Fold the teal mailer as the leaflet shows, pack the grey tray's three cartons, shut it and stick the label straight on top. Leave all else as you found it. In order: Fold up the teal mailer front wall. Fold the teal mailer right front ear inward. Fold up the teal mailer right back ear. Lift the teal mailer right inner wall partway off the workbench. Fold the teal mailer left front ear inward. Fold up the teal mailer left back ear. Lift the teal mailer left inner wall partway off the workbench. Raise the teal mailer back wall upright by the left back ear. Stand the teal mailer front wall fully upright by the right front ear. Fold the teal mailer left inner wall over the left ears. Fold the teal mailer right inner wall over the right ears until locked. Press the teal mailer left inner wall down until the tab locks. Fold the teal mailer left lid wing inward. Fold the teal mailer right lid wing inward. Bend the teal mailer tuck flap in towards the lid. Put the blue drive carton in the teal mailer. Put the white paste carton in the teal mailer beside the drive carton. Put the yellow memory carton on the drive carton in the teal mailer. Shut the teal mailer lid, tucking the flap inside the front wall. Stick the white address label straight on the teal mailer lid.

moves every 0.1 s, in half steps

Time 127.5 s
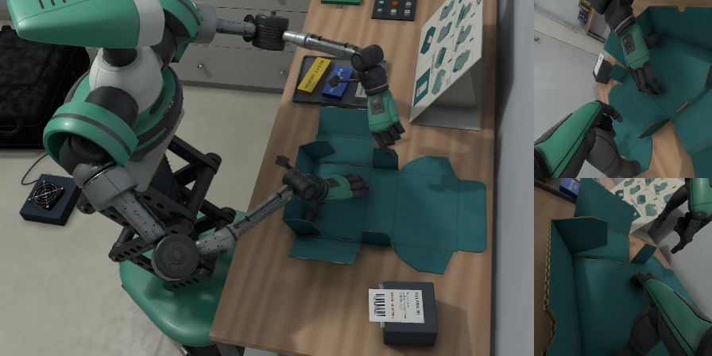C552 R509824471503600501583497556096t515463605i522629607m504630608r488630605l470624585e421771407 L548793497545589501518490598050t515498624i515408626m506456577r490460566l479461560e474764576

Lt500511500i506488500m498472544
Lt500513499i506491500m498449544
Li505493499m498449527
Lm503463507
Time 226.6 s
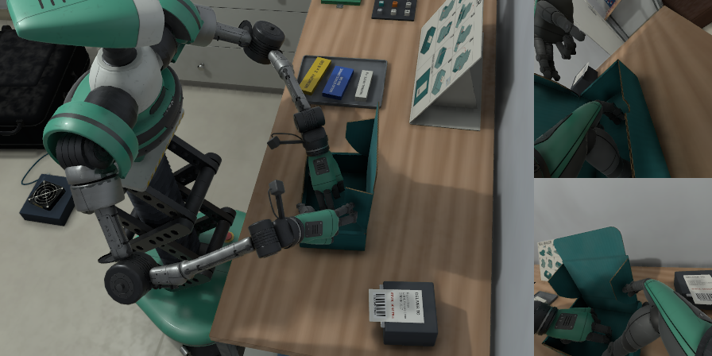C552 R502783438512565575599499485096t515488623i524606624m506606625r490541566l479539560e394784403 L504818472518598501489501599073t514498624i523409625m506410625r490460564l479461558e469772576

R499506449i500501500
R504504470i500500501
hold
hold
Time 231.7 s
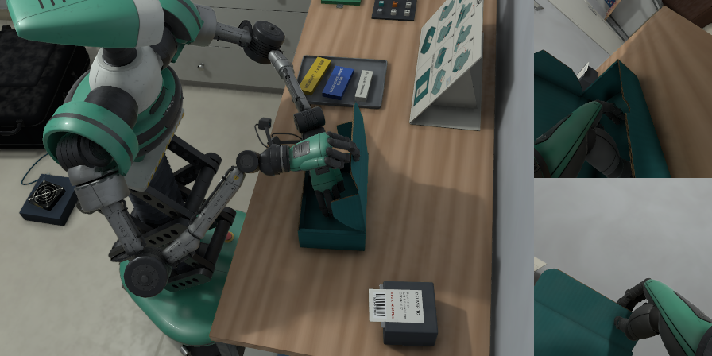C552 R518753452585553503553416492001t515538624i524556625m506553624r490540563l479540557e402784406 L504818472518598501489501599073t514498624i524409625m506410625r490459564l479461558e469772576

R478514504495500464500t503527488r500500497l500500498
R476516502497500464500r500500497l500500498
R476520502497500466500r500500497l500500498e434562579
R482532503495500474500e438554587 Le501500504
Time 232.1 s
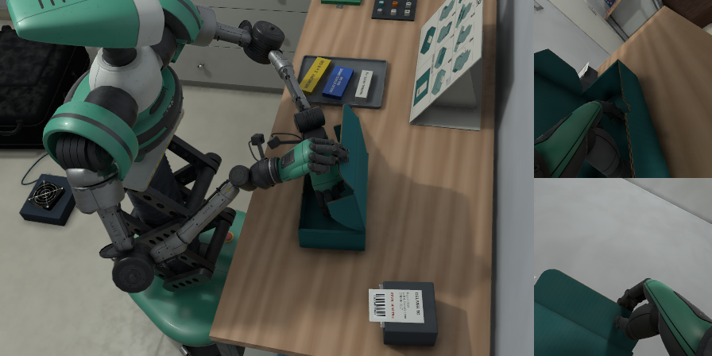C552 R513755453595531502531405495001t515538624i525556625m506553624r490540560l479540554e390796418 L504818472518598501489501599073t514498624i524409625m506410625r490459564l479461558e469772576

R488544501496500485500r500501497l500501498e447544590
R496556499498502492500e454536591
R504562499t503524489m500487493l500501498e466524575
R516566498t503521489r499501499e484510533
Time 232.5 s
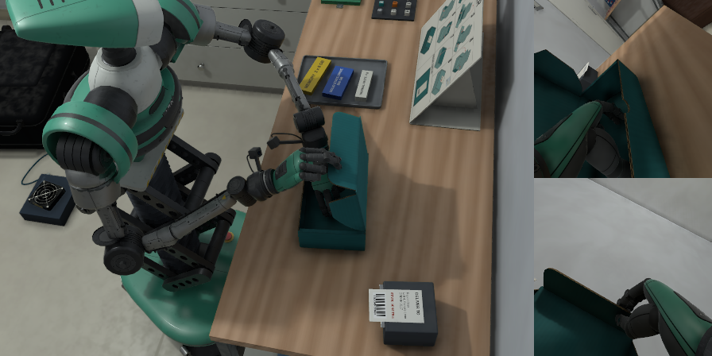C552 R509763454597524501524403497000t515542623i525554625m507554624r491541557l479541552e380802433 L504818472518598501489501599073t514497624i523408625m506410625r490459564l479461558e469771576

R522556496t502517493i497490496m499490495e500498494
R520526497501500504500t500508497i499498499m497496498r500501500e508500500
R515494496501500510500t500502499i500502500m497499500r501499501l500500501e510502508
R515472496502500514500t501501499i500502500m498500500
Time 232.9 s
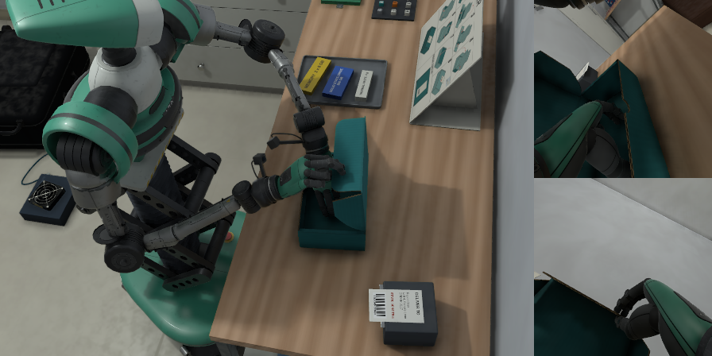C552 R512767453597525501525403497000t515540624i525554625m507556625r490542557l478541552e381803434 L504818472518598501489501599073t514497624i523409625m506410625r490459564l479461558e469771576

R518462497503500518500t500500499i500503500m499501500
R510460497504500524500t500499500i500503500m499502500e549452388
R491456498503500528500t500494500i500506500m499506500r500500501l500499501
R468452504502500531500t500488501i500510500m500511500r499500503l500500502
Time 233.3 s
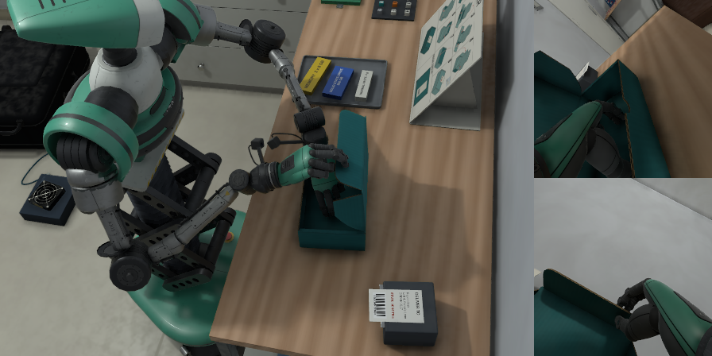C552 R512758453592538501538408494006t515538623i525559625m506559625r491541558l478541553e389795416 L504818472518598501489501599073t514498624i524409625m506410625r490459564l479461558e469771576

R450452507502500531500m500509501r499499504l501498505
R458468507502498524500t500492501i499505501r500498503
R483488505r500500505l500500503
Rl500500502
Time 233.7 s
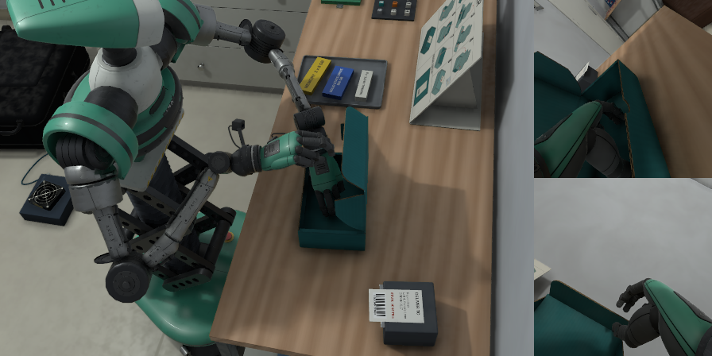C552 R504752454585552502552415494025t515527624i524567625m506568626r490539562l479539557e392787405 L504818472518598501489501599073t514498624i523409625m506410625r490459564l479461558e469771576

Rm501500500l500500502
hold
Rr500500501
R504500499
R502500499
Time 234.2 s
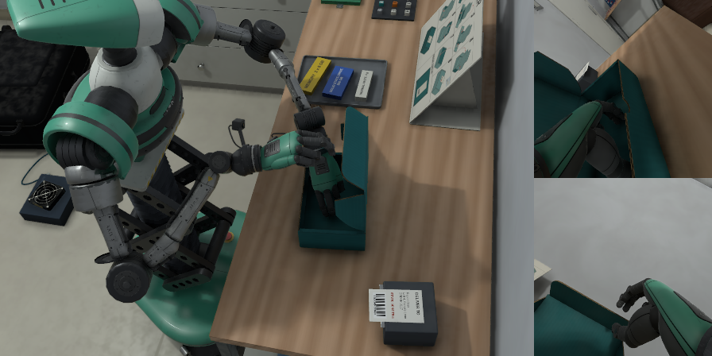C552 R504752454585552502552415493026t515526624i524567626m507568626r490540566l479539559e392787405 L504818472518598501489501599073t514498624i524409625m506410625r490459564l479461558e469771576

R502500499
hold
hold
R502500483500498508500t500497500i500503500m500503500 L503494505
R500498467502494514500t500491500i500509500m500509500 L505462505
